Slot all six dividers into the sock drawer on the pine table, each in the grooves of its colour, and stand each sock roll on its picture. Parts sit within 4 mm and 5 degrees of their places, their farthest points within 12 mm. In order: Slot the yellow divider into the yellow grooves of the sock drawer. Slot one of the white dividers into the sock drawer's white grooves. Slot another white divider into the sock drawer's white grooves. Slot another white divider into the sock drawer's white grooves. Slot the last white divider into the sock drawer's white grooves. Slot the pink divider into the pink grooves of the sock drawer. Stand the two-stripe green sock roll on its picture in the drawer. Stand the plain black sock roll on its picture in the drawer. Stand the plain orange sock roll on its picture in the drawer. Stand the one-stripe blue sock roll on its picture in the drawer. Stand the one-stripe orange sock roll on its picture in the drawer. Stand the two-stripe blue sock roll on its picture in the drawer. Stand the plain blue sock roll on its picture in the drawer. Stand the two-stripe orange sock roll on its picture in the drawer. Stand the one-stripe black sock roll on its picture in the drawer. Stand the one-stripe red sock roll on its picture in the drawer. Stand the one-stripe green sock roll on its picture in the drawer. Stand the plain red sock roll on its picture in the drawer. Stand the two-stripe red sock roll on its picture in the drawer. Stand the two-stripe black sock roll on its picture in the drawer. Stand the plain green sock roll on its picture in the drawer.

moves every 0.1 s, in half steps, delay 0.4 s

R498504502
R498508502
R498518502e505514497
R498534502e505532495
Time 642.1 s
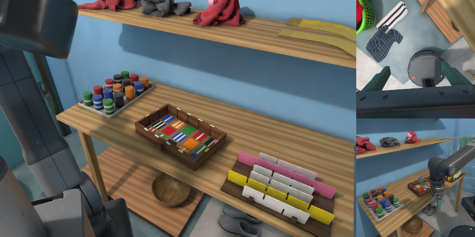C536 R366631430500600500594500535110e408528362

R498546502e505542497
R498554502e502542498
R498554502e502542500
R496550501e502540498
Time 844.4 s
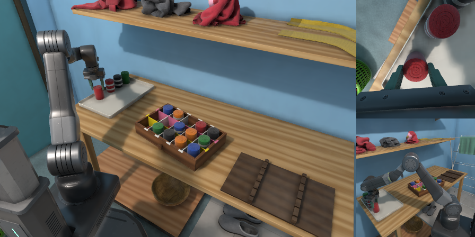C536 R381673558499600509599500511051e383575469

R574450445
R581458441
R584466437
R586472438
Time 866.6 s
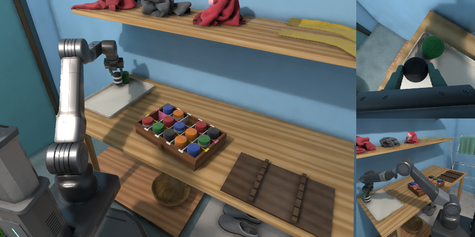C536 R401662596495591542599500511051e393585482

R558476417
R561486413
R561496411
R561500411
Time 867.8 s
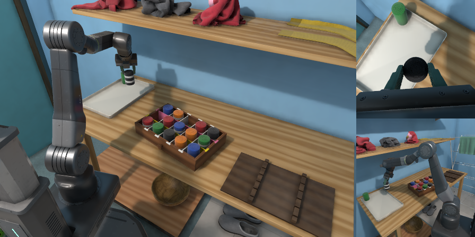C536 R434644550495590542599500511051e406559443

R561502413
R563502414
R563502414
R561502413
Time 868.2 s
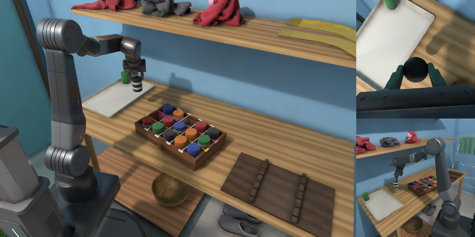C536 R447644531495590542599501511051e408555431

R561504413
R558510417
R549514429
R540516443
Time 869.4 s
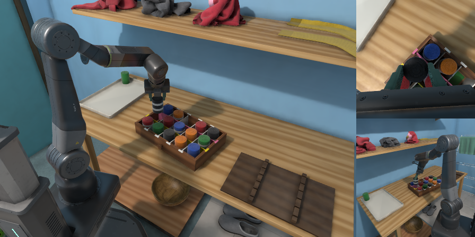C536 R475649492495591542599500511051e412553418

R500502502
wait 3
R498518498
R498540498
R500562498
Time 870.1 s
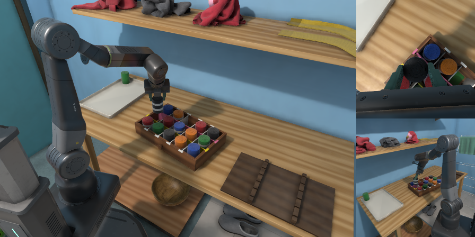C536 R475649492495591542599500511051e412553418

R500578500
R500576500
R500564500
R498542498
R498524498500500498523
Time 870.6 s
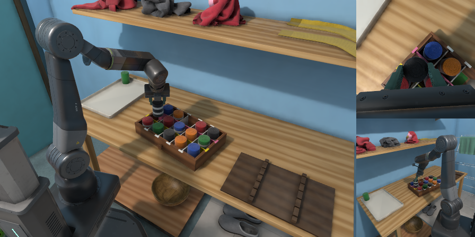C536 R475659492495591542599500511051e417554423

R500512500
hold
hold
hold
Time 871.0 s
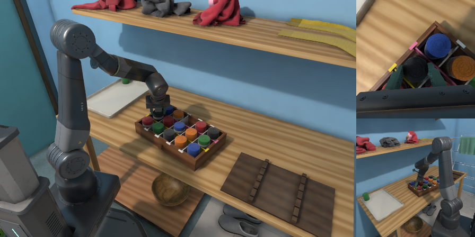C536 R475670492495591542599500511051e421556427

hold
hold
hold
R498486500
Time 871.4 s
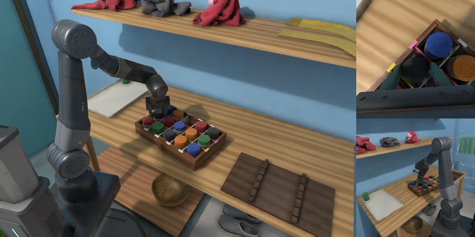C536 R475671492495591542599500511073e421556428

R497470503
R487458522
R473452545
R460460569
R452476585
R448490595
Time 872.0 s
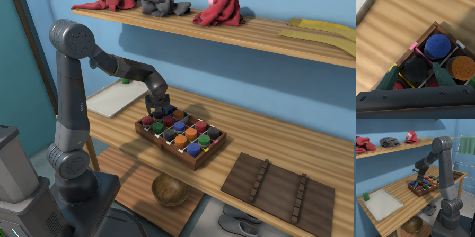C536 R475667493496591542599500511074e418555426

R448496595
R448498595
R448500595
R448502595
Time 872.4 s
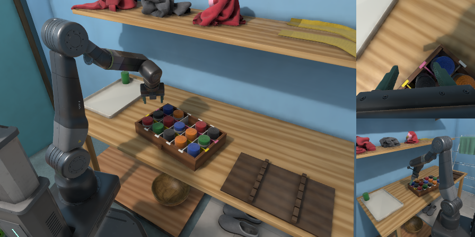C536 R466659509496591542599500511074e414555430

R448502593
R448502593
R446502594
R446502594
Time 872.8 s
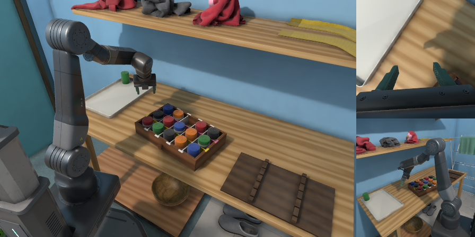C536 R454659530496591542599500511074e413558441

R448500593
R448500593
R448502593
R448502593
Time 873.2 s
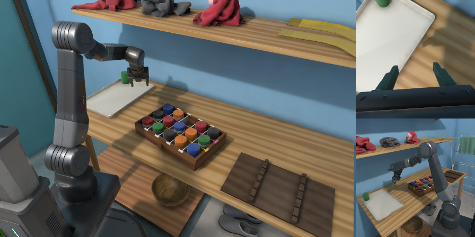C536 R444659548496591542599500511074e411562450

R448502593
R448502595
R448502595
R448504593
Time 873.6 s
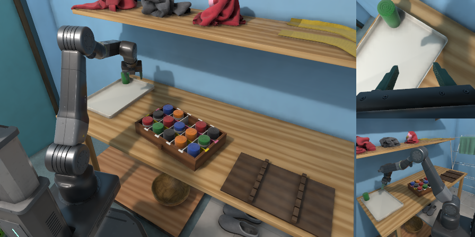C536 R432659571496591542599500511074e406572467

R451506587
R456512576
R465514562
R477516538
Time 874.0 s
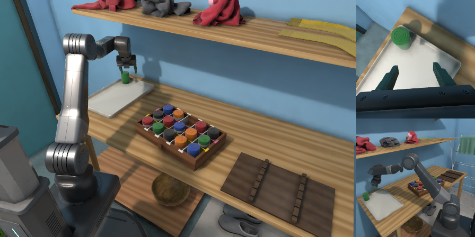C536 R420659592496591542599500511074e401585482

R490514518
R496508507
hold
hold
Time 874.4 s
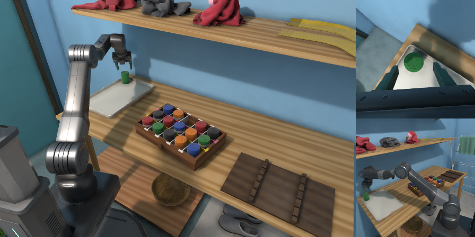C536 R412662608496591542599500511074e398599493

hold
hold
hold
R501498496
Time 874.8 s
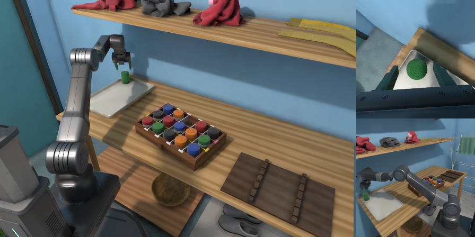C536 R411663609496591542599500511074e397600494

hold
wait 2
R503518497
R503534497
R503542497
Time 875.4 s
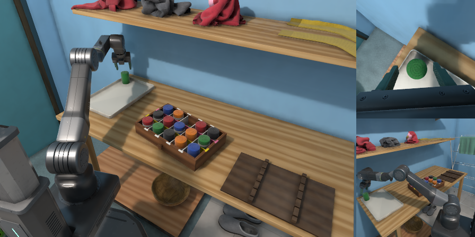C536 R411663609496591542599500511074e398600494

R500536498
R500522498
hold
hold
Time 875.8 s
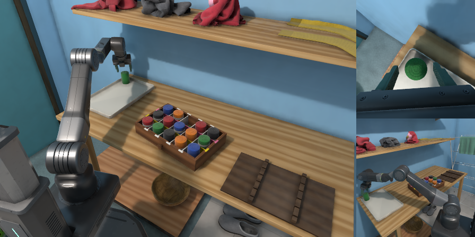C536 R411668609496591542599500511074e398600494

R500498498500498500462
hold
hold
hold
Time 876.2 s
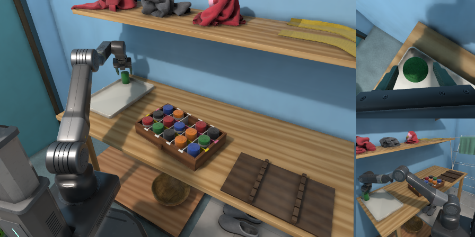C536 R411672609496591542599500511074e398601495

hold
hold
hold
hold
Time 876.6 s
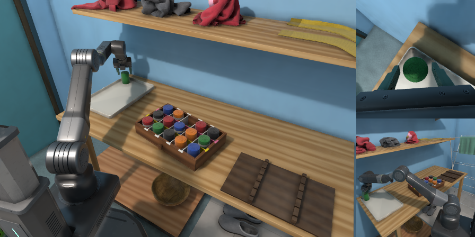C536 R411672609495591542599500512052e398601495

R500486498
R503468495
R517446477
R535434455
R552436434
R561448424
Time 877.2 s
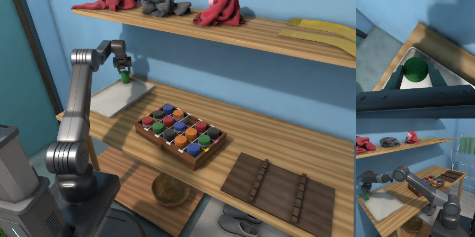C536 R412668609495591542599500512051e398600494

R566458419
R567464415
R569472413
R571478414
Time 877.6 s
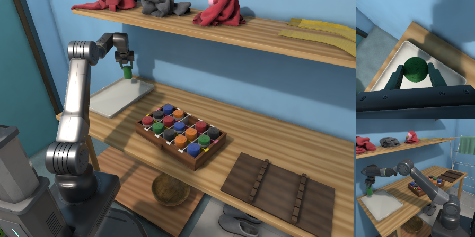C536 R420657598495590542599500512051e401590486

R570484411
R570486411
R571490412
R571494412
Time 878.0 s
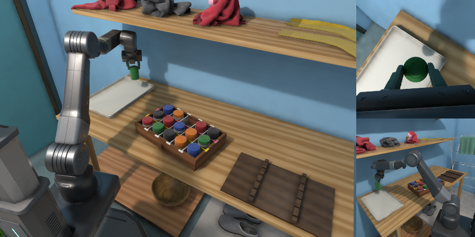C536 R435649580495590542599500512051e407576472

R570496411
R570498411
R571500412
R571500412
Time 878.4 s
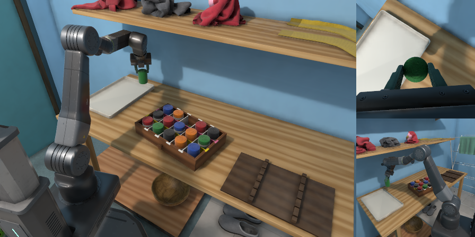C536 R452646559495590542599500512051e414565455

R570500411
R571502412
R571502412
R571500412
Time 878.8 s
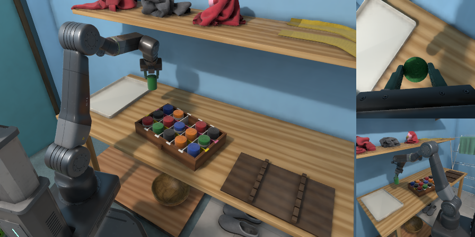C536 R466646542495590542599500512051e417562447

R570502411
R569502413
R569500413
R571502412
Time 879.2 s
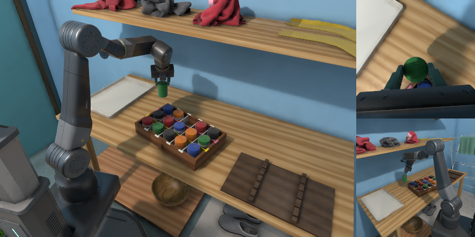C536 R483646520495590542599500512051e423559436

R571504414
R569506415
R560508426
R547510439
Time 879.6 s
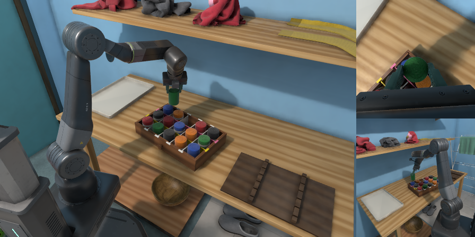C536 R499646501495590542599500512051e428558430

R532512460
R518512475
R507510489
R500504498500502500500
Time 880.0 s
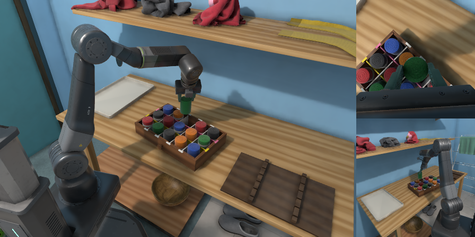C536 R512647485495590542599500512051e435560426

hold
hold
hold
hold
